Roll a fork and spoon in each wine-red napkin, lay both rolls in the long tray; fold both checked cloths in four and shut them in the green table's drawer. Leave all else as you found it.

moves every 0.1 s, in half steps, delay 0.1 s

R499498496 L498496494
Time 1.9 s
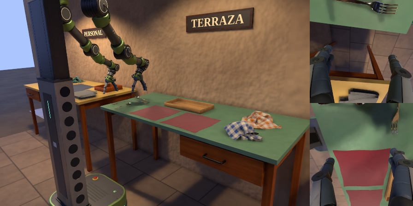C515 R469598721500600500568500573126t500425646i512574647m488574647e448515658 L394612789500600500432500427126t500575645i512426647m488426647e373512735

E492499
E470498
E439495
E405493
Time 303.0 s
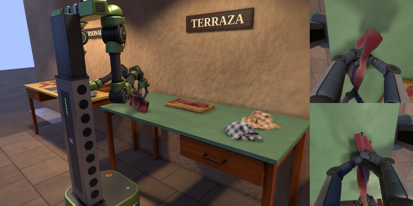C515 R479609696500600500429500430000t500493643i512505644m488505645e445581605 L449608725499600501566500575000t500516643i512501645m488499645e362581683

R501502501t500506498 L500504500
R503506503i500498499m500493497 L500508500
R506512506 L501512501
R507516507 L503518503
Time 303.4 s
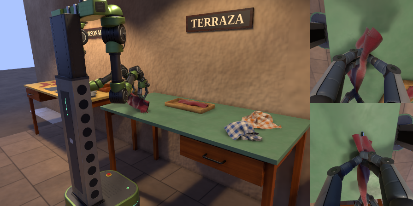C515 R479609696500600500429500430000t500493643i512504644m488506646e445581605 L450609725499600501566500575000t500516643i512501645m488499645e362581683

R509520508 L504520504
R510520510 L506522506
R511520511 L506522506
R511520511 L507522507
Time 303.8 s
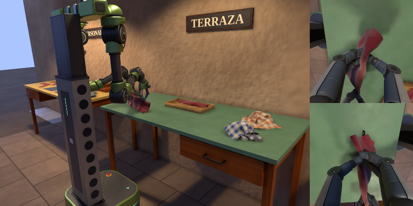C515 R481612698500600500429500430000t500494643i512504644m488506646e445581606 L450612726499600501566500575000t500516643i512501645m488499645e362581683

R511520511 L507520507
R511520511 L507520507
R511520511 L507520507
R511518511 L507520507
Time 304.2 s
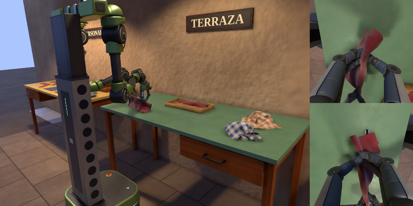C515 R483616700500600500429500430000t500494643i512504644m488506646e446581607 L452616727499600501566500575000t500516643i512501645m488499645e362581683

R511518511 L507518507
R507514510 L506514506
R506510508 L503512503
L501506501
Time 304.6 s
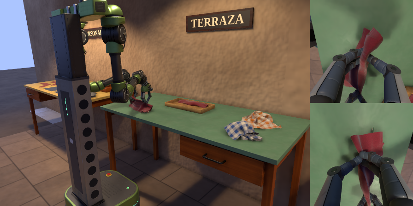C515 R485619702500600500429500430000t500494643i512504644m488506646e446581609 L453619729499600501566500575000t500516643i512501645m488499645e363581684

hold
hold
hold
hold
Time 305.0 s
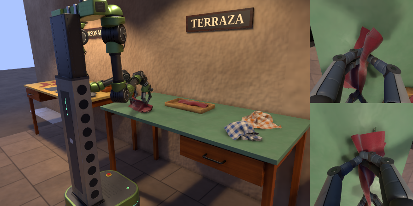C515 R485619702500600500429500430000t500494643i512504644m488506646e447581610 L453620729499600501566500575000t500516643i512501645m488499645e364581684

R500502500 L499502501
R501504501 L500504503
R503508506 L500508506
R504510510 L503510508
R507514513 L504514510
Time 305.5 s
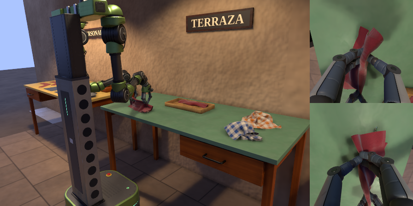C515 R485620703500600500429500430000t500494643i512504644m488506646e447581610 L453621730499600501566500575000t500516643i512501645m488499645e364581684

R507518515 L506516511
R507518515 L504518513
R507518515 L504518513
R507518515 L504518513
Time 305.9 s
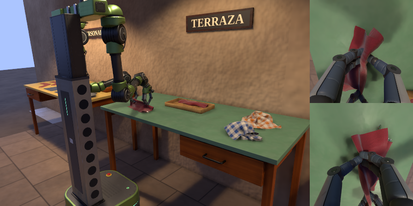C515 R487623706500600500429500430000t500494643i512504644m488506646e447581612 L454624732499600500566500575000t500516643i512501645m488499645e365581684

R509518514 L507518513
R509518514 L507518513
R509518514 L506518511
R509520514 L506520511
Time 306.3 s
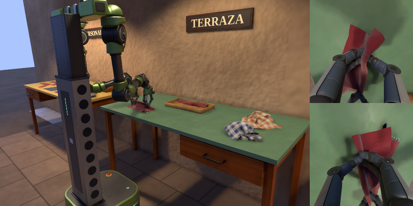C515 R488626708500600500429500430000t500494643i512504644m488506646e448581614 L456627734499600500566500575000t500516643i512501645m488499645e366581685

R509520514 L506520511
R509518514 L504520510
R507518513 L504516510
R506514508 L504512507
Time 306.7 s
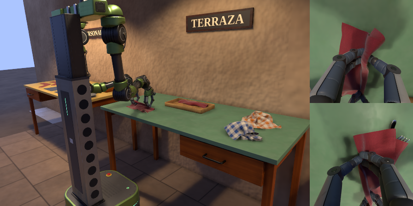C515 R490630711500600500429500430000t500494643i512504644m488506646e449581617 L457630736499600500566500575000t500516643i512500645m488499645e368581685

R503510506 L503508506
hold
hold
hold
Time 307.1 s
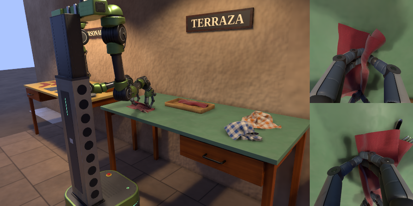C515 R490631712500600500429500430000t500494643i512504644m488506646e450581618 L457632737500600501566500575000t500516643i512500645m488499645e368581686

hold
Rt500504498i500499500m500494498 L499502499t500495499i500504498m500503499
Rt500496500i500507501m500503499 Lt500501500i500494500m500493501
Rt500485502i500517503m500515501 Lt500508502i500480501m500481502
Rt500480502i500521502m500521501 Lt500512502i500480501m500478502
Lt500511502i500479501m500481501
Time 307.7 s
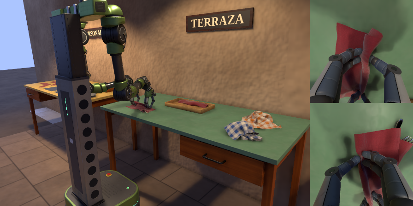C515 R491632712500600500429500430011t500485644i512514646m488513646e450581618 L457632737499600501566500575013t500519644i512490646m488488646e368581686

Lt500506501
hold
hold
Rt500499500 Li500499500
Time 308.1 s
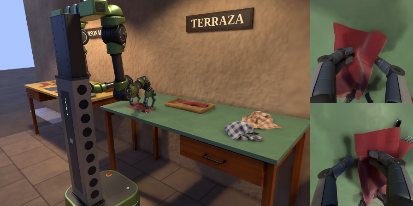C515 R490632712500600500429500430036t500473645i512526646m488526647e450581618 L457632737499600501566500575037t500527646i512474647m488474646e368581686

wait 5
R500498500
R500496500 L499496499
R500492500 L499492499
R500488497 L499486499
R500482497 L499480499
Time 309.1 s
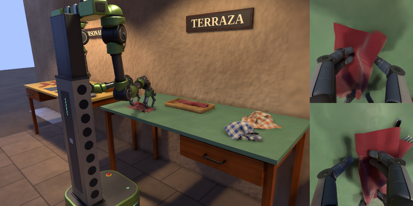C515 R491631712500600500429500430037t500472645i512526646m488527647e450581618 L457632737500600501566500575037t500528646i512473647m488474646e368581686

R500478497 L499476499
R500474497 L497472500
R500472494 L497470500
R500470489 L494468500
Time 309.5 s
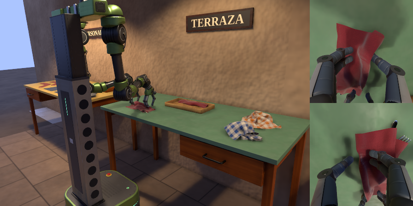C515 R491628712500600500429500430037t500472645i512526646m488527647e450581618 L457628737500600501566500575037t500528646i512473647m488474646e368581686

R503468480 L490466499
R503466472 L484464499
R502464463500502500500 L480460497500498500500
R502460458500504500500 L479458499
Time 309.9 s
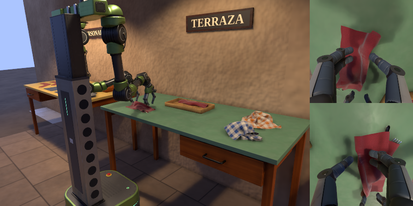C515 R491623709500600500429500430037t500472645i512526646m488527647e449581617 L455623737500600501566500575037t500528646i512473647m488474646e368581685

R504460453 L476458499500496500500
R504460453500504500500 L476460499
R505464458 L477464497500496500500
R502470463 L482468499
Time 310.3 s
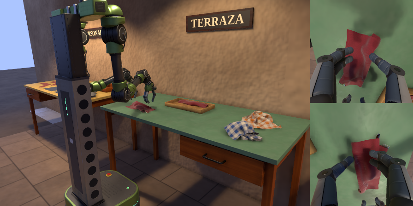C515 R492616702500600501427500431037t500472645i512526646m488527647e448581612 L452616737500600501564500576037t500528646i512473647m488474646e367581685

R503478472 L487476499
R501486482 L490484499
R500492489
L496496499
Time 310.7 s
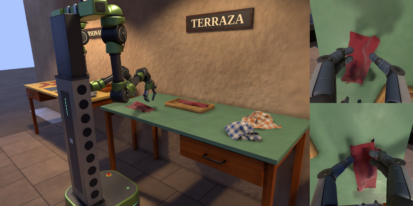C515 R492613697500600500427500432037t500472645i512526646m488527647e447581609 L450612737500600501564500577037t500528646i512473647m488474646e366581684

hold
hold
R500506500
R500514500
R501530501500496500500
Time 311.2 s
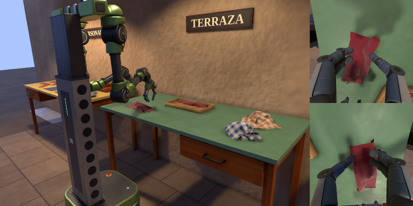C515 R492613697500600500427500432037t500472645i512526646m488527647e447581609 L449612737500600501564500577037t500528646i512473647m488474646e366581684

R501542501500494500500
R501550501500492500500
R500550503500492500500
R500542503501492499500
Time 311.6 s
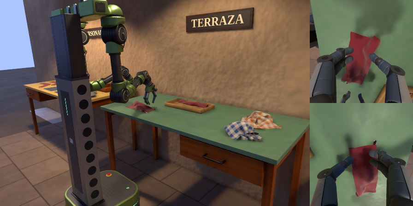C515 R493620698499600500429500429037t500472645i512526646m488527647e446581608 L449612737500600501564500577037t500528646i512473647m488474646e366581684

R500532503
R500518500
R499510499500498500500
R499502499
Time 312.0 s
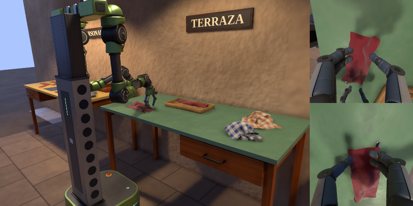C515 R493625698500600500431500427037t500472645i512526646m488527647e446581607 L449612737500600501564500577037t500528646i512473647m488474646e366581684

hold
hold
R500504500
R500512500
R501522501
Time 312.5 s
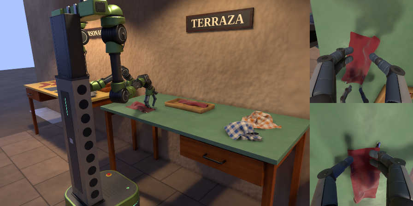C515 R493626698500600500432500427037t500472645i512526646m488527647e446581607 L449612737500600501564500577037t500528646i512473647m488474646e366581684

R501530501
R501532501
R501528501
R500524500
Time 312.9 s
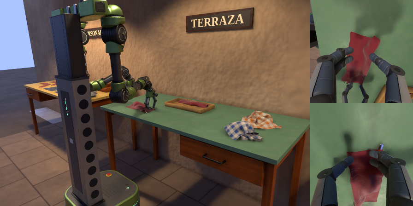C515 R494630699500600500432500427037t500472645i512526646m488527647e446581607 L449612737500600501564500577037t500528646i512473647m488474646e366581684

R500520500
R499516499
R499510499
hold
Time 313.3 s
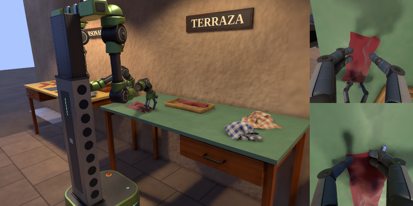C515 R494633699500600500432500427037t500472645i512526646m488527646e446581607 L449612737500600501564500577037t500528646i512473647m488474646e366581684

hold
R497504497t500504500i500497500m500497500
R494504494i500496500m500496500
R493504493t500504500
R493504490t500504500i500496500m500496500
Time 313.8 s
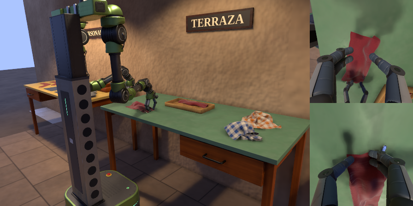C515 R493634699500600500432500427032t500475645i512524646m488525646e446581607 L449612737500600501564500577037t500528646i512473647m488474646e366581684

R493504490t500504501i500496501m500496501
R493504490t500504501i500496501
R491504492t500505500i500496500m500496500
R491506492t500506500i500495500m500496500
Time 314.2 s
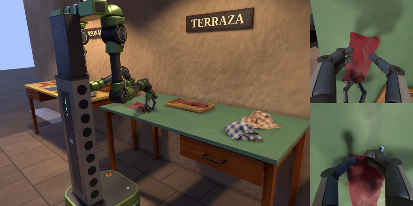C515 R493633698500600501432500427024t500479646i512519647m488521646e445581606 L449612737500600501564500577037t500528646i512473647m488474646e366581684

R493506490t500506500i500495500m500496500
R491504489t500505500i500495500m500496500
R491504489t500505500i500495500m500496500
R490504490t500505500i500495500m500496500
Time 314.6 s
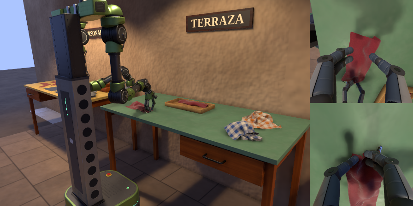C515 R492633697500600501432501427012t500485646i512514646m488516646e445581605 L449612737500600501564500577037t500528646i512473647m488474646e366581684

R491504492t500505500i500496500m500497501
R493504490t500505500i500496500m500497501
Rt500505500i500496500m500496500
Rt500500499i500495500m500495500
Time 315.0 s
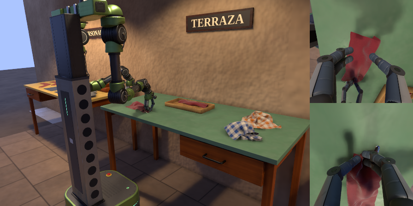C515 R491633696500600501432501427003t500490646i512509647m488511646e444581604 L449612737500600501564500577037t500528646i512473647m488474646e366581684

Ri500494500m500495500
Rt500500499i500494499m500495500
Ri500497500m500495500
R499506499t500501500i500500499m500495500
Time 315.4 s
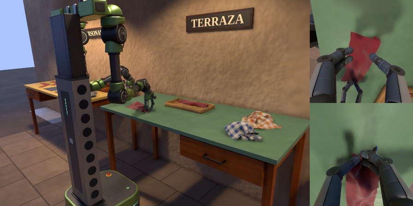C515 R490633695500600500432500427001t500489646i512506647m488507647e444581603 L449612737500600501564500577037t500528646i512473647m488474646e366581684

Ri500498500m500499500
Rt500508497i500493497m500494497
Rt500511495i500490496m500492496
R500506500t500505497i500498498m500499498
R501504501t500493499i500511500m500511500
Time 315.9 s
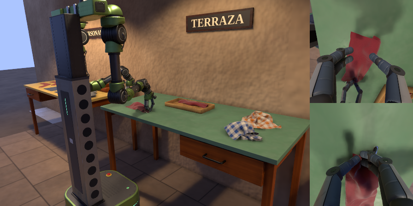C515 R490633695500600501432500427000t500489646i512505647m488505646e444581603 L449612737500600501564500577037t500528646i512473647m488474646e366581684

R503504503t500486500i500520500m500519500
R504502504t500484501i500521501m500520501
R504502504t500486501i500519500m500519501
R506502503t500490501i500514500m500514501
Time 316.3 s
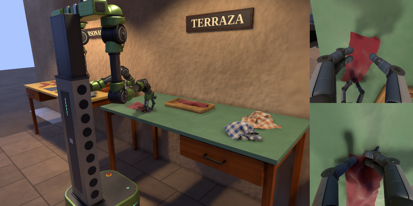C515 R491634696500600500432500427023t500478645i512519646m488518645e445581604 L450612737500600501564500577037t500528646i512473647m488474646e366581684

R506502503i500510500m500511501
R506502503t500497500i500504500m500505501
R504502504t500507499i500493500m500495500
R504502504t500515496i500486498m500488498
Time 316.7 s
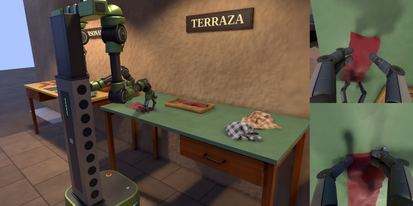C515 R492634697500600500432500427042t500471645i512532646m488529646e445581605 L449612737500600501564500577037t500528646i512473647m488474646e366581684

R506502506t500520494i500482497m500483497
R506502506t500514495
R504500504t500505499i500494499m500493499
R503498503t500498502i500499501m500498501
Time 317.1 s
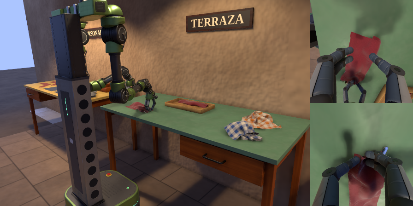C515 R493634698500600500432500427008t500489640i512515644m488515644e446581606 L450612737500600501564500577037t500528646i512473647m488474646e366581684

R500496500t500496504i500502502m500501502
R500492500t500496503m500502502
R499486499t500497502
R499480499i500501501
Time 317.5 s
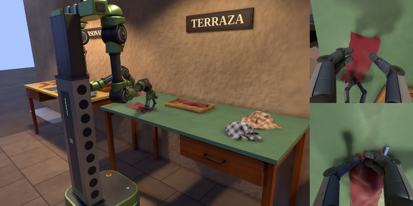C515 R493634698500600500432500427011t500487643i512515645m488514645e446581607 L449612737500600501564500577037t500528646i512473647m488474646e366581684

R499472499t500498501m500501501
R499468499t500498501i500501501
R494466500
R489464503501502499500t500490501i500508500m500509500
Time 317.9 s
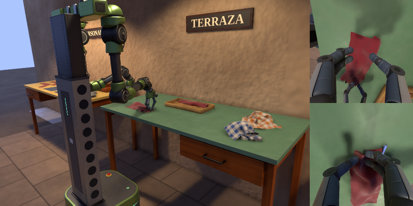C515 R493630698500600500432500427014t500484644i512517646m488515646e446581607 L449612737500600501564500577037t500528646i512473647m488474646e366581684

R477464506503502497500t500489501i500509500m500510500
R469464509504502496500i500507500
R456466513504504496500
R448468516506504494500t500499500
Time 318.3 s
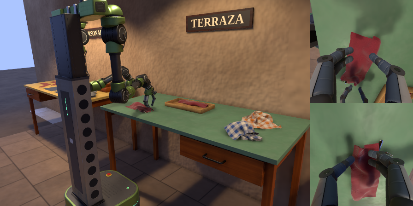C515 R491624699501600502431502428032t500474646i512524646m488524646e446581607 L450612737500600501564500577037t500528646i512473647m488474646e366581684

R441470518506504494500
R437474516507504493500
R434480516508506494500
R434486516508506494500
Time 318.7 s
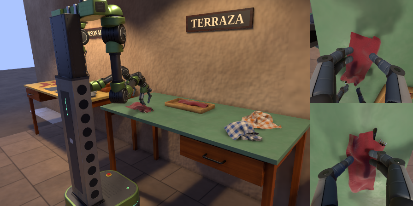C515 R482619702505600504430506429035t500473646i512525646m488525646e445581606 L449612737500600501564500577037t500528646i512473647m488474646e366581684

R438492515507504493500
R445496513506504494500
R458498509504502496500
R469498506503502497500
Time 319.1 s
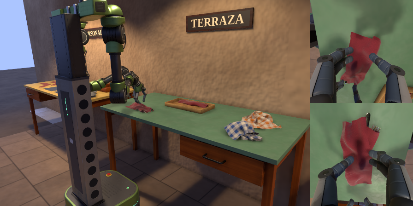C515 R472618705509599508428512432035t500473646i512525646m488525646e445581604 L449612737500600501564500577037t500528646i512473647m488474646e366581684

R482498502
hold
hold
hold
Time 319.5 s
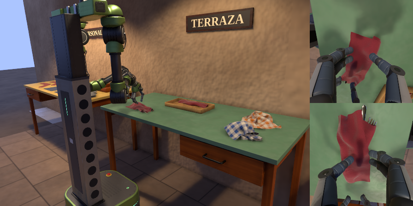C515 R468618706510599509428514433035t500473646i512525646m488525646e446581604 L449612737500600501564500577037t500528646i512473647m488474646e366581684

R492504500499502504500
R482510502494504509500
R466518503490506513500
R453526505485506516500
R446530506483506520500
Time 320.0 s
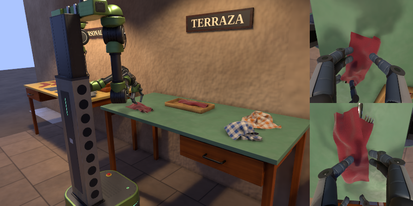C515 R466619706507600507426510434035t500473646i512525646m488525646e446581606 L449612737500600501564500577037t500528646i512473647m488474646e366581684

R446532506482508521500
R452532506485506519500
R462534505487506516500
R475536503
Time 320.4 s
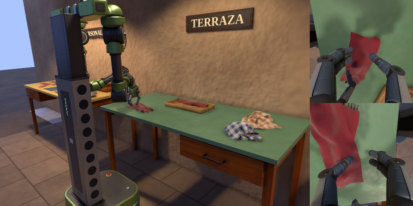C515 R457624707496600497423495436035t500473646i512525646m488525646e446581612 L449612737500600501564500577037t500528646i512473647m488474646e366581684

R486538503
R493534501
R497530500
R499522499500500500500
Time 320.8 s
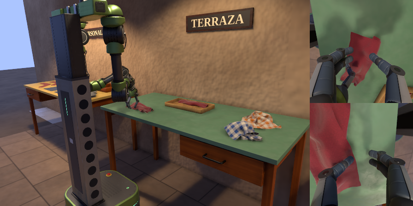C515 R454630708492599494422490438035t500473646i512525646m488525646e446581614 L449612737500600501564500577037t500528646i512473647m488474646e366581684

R499516499
hold
hold
R494504494
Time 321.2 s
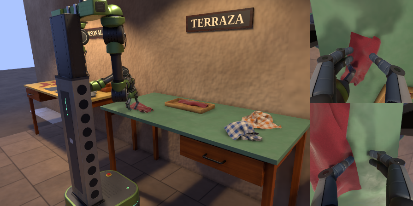C515 R454633708492600494422490438034t500474645i512525646m488525646e446581614 L449612737500600501564500577037t500528646i512473647m488474646e366581684

R490504493
R484504487
R480504483
R477504480t500499501
